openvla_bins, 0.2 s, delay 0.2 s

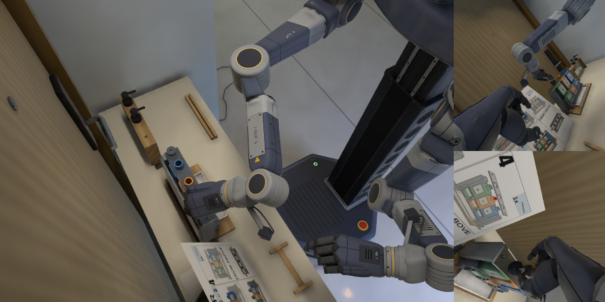R -68 120 897, -25 -6 97, -90 39 -21, 23, tips 15 21 124, 15 73 125, 7 44 74, -10 41 65, -22 39 60. L 203 224 798, -56 32 77, 81 42 42, 26, tips 15 -18 125, 15 -76 125, 6 -43 74, -10 -40 66, -21 -39 60. Base. Camera 1058, -1 -50 -87

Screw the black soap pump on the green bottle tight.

116 134 125 128 128 128 61 128 128 128 128 128 128 128 128 128 128 128 128 128 128 128 128 128 128 128 128 128 70 128 128 128 128 128 128 128 128 128 128 128 128 128 128 128 128 128 128
